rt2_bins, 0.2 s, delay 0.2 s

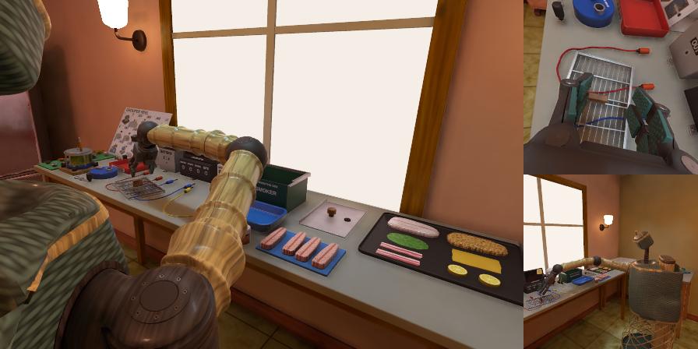R 944 273 940, 46 44 -77, 70 -72 0, 63. Camera -241 -377 1335, 95 11 -31, 13 -99 3

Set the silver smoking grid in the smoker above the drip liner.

0 128 130 128 128 128 129 111
